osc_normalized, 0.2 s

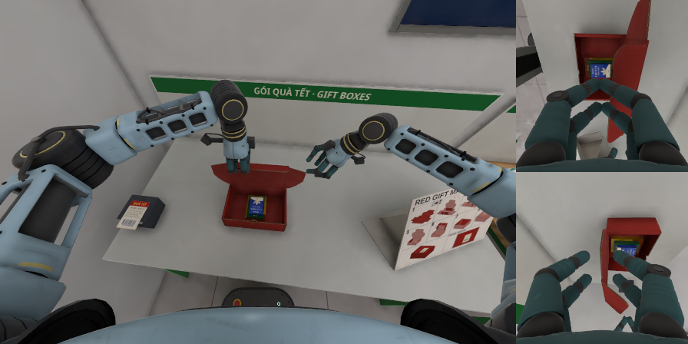R 509 -195 252, 18 45 -88, -98 16 -12, 29, tips 19 -23 131, 19 23 131, -19 23 131, -19 -23 131. L 468 50 297, 1 -4 -100, 100 -9 1, 0, tips 19 4 130, 19 -9 131, -19 -7 130, -19 6 130. Base. Head 0 52. Camera 130 -3 711, 61 0 -79, 0 -100 0

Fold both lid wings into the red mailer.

[0.001, 0.004, 0.001, 0.004, 0.001, 0.000, 0.47, 0.000, 0.000, 0.000, 0.000, 0.000, 0.000, 0.000, 0.000, 0.000, 0.000, 0.000, 0.000, 0.105, 0.340, -0.037, -0.231, -0.047, 0.011, 1.00, 0.000, 0.000, 0.000, 0.000, 0.000, 0.000, 0.000, 0.000, 0.000, 0.000, 0.000, 0.000, 0.000, 0.000, 0.000, 0.000, 0.000]
